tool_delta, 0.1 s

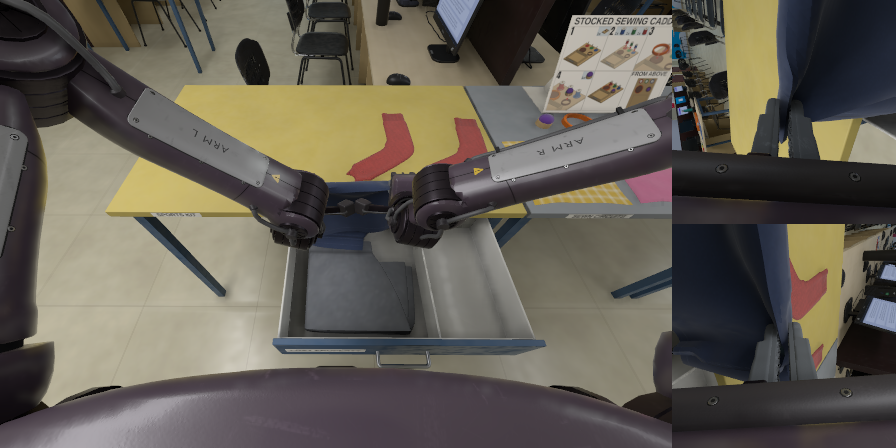R 135 462 425, 1 50 87, 0 -87 50, 7. L -65 463 423, 1 50 87, 0 87 -50, 7. Base. Head 0 55. Camera 740, 0 82 57, 100 0 0

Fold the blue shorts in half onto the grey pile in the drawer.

R500494505500500500498 L499506506500500500493 B500500500
